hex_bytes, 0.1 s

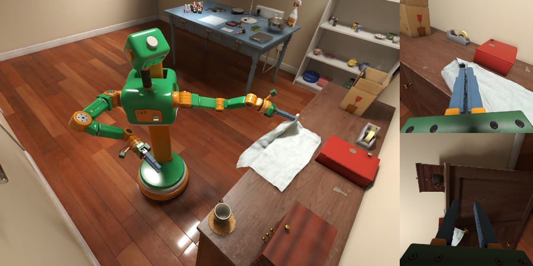R -154 782 513, 72 26 -64, -19 97 18, 30. L 495 658 754, 94 25 -23, -16 -26 -95, 3. Camera 1554, 3 72 69, 100 -5 0

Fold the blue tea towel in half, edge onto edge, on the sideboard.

800800800800800800A0B7C47FF862811756897F60
